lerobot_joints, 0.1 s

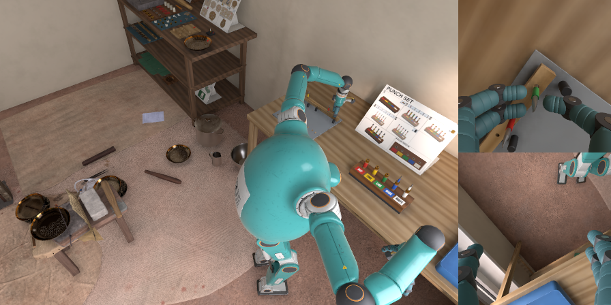R joints 121 120 -97 131 -71 93 125, 277 -403 239, 0 0 -100, 0 100 0, 126, tips 0 -75 146, 12 74 147, -12 74 147. L joints 59 94 -69 77 -79 67 -117, 419 603 46, 2 5 -100, -41 -91 -5, 17, tips 0 18 130, 12 -17 131, -12 -17 131. Torso joints 471. Base. Camera -325 -768 1306, 5 66 -75, 100 -8 0
{"right_j1.pos": 120.8, "right_j2.pos": 120.3, "right_j3.pos": -97.0, "right_j4.pos": 131.5, "right_j5.pos": -70.7, "right_j6.pos": 92.9, "right_j7.pos": 124.5, "right_grip.pos": 100, "right_thumb_x.pos": 0.0, "right_thumb_y.pos": -74.9, "right_thumb_z.pos": 145.6, "right_index_x.pos": 11.5, "right_index_y.pos": 73.6, "right_index_z.pos": 146.7, "right_middle_x.pos": -11.5, "right_middle_y.pos": 73.6, "right_middle_z.pos": 146.7, "left_j1.pos": 59.4, "left_j2.pos": 93.5, "left_j3.pos": -69.4, "left_j4.pos": 77.0, "left_j5.pos": -79.3, "left_j6.pos": 67.2, "left_j7.pos": -116.5, "left_grip.pos": 14, "left_thumb_x.pos": 0.0, "left_thumb_y.pos": 17.9, "left_thumb_z.pos": 129.9, "left_index_x.pos": 11.5, "left_index_y.pos": -16.6, "left_index_z.pos": 130.8, "left_middle_x.pos": -11.5, "left_middle_y.pos": -16.6, "left_middle_z.pos": 130.6, "t1.pos": 470.9, "forward.pos": 0.0, "left.pos": 0.0, "turn_left.pos": 0.0}

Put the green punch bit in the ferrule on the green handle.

{"right_j1.pos": 120.7, "right_j2.pos": 120.3, "right_j3.pos": -97.0, "right_j4.pos": 131.5, "right_j5.pos": -70.7, "right_j6.pos": 92.9, "right_j7.pos": 124.5, "right_grip.pos": 100, "right_thumb_x.pos": 0.0, "right_thumb_y.pos": -74.9, "right_thumb_z.pos": 145.6, "right_index_x.pos": 11.5, "right_index_y.pos": 73.6, "right_index_z.pos": 146.8, "right_middle_x.pos": -11.5, "right_middle_y.pos": 73.6, "right_middle_z.pos": 146.8, "left_j1.pos": 59.1, "left_j2.pos": 93.4, "left_j3.pos": -69.5, "left_j4.pos": 76.9, "left_j5.pos": -79.4, "left_j6.pos": 66.8, "left_j7.pos": -116.5, "left_grip.pos": 14, "left_thumb_x.pos": 0.0, "left_thumb_y.pos": 18.3, "left_thumb_z.pos": 129.8, "left_index_x.pos": 11.5, "left_index_y.pos": -16.3, "left_index_z.pos": 130.7, "left_middle_x.pos": -11.5, "left_middle_y.pos": -16.7, "left_middle_z.pos": 130.5, "t1.pos": 471.0, "forward.pos": 0.0, "left.pos": 0.0, "turn_left.pos": 0.0}
